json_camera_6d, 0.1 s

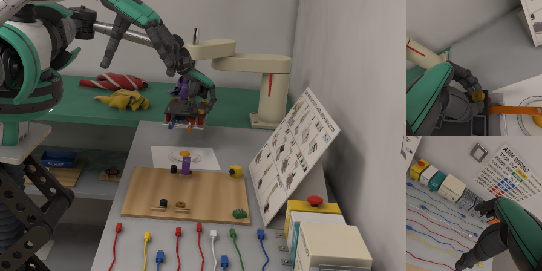R -114 -124 1195, -7 95 31, 100 9 -4, 96, tips 15 -12 123, 21 106 124, 4 106 125, -13 107 122, -28 104 102. L -6 -84 2146, -7 95 30, -94 4 -34, 17, tips 16 -30 124, 24 -63 125, 6 -61 125, -10 -43 56, -22 -42 51. Base. Camera 713, 8 -95 -31
{"right": {"position": [-0.114, -0.124, 1.195], "rotation": [0.067, -0.302, 0.951, 0.995, 0.090, -0.041], "gripper": 0.096, "thumb": [0.015, -0.012, 0.123], "index": [0.021, 0.106, 0.124], "middle": [0.004, 0.106, 0.125], "ring": [-0.013, 0.107, 0.122], "little": [-0.028, 0.104, 0.102]}, "left": {"position": [-0.006, -0.084, 2.146], "rotation": [0.330, 0.311, -0.891, -0.941, 0.035, -0.336], "gripper": 0.017, "thumb": [0.016, -0.030, 0.124], "index": [0.024, -0.063, 0.125], "middle": [0.006, -0.061, 0.125], "ring": [-0.010, -0.043, 0.056], "little": [-0.022, -0.042, 0.051]}, "base": [0.000, 0.000, 0.000]}

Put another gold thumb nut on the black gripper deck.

{"right": {"position": [-0.114, -0.124, 1.195], "rotation": [0.067, -0.302, 0.951, 0.995, 0.090, -0.041], "gripper": 0.096, "thumb": [0.015, -0.012, 0.123], "index": [0.021, 0.106, 0.124], "middle": [0.004, 0.106, 0.125], "ring": [-0.013, 0.107, 0.122], "little": [-0.028, 0.104, 0.102]}, "left": {"position": [-0.006, -0.083, 2.146], "rotation": [0.276, 0.312, -0.909, -0.958, 0.017, -0.285], "gripper": 0.002, "thumb": [0.017, -0.040, 0.121], "index": [0.023, -0.056, 0.123], "middle": [0.006, -0.060, 0.125], "ring": [-0.010, -0.044, 0.055], "little": [-0.021, -0.042, 0.051]}, "base": [0.000, 0.000, 0.000]}
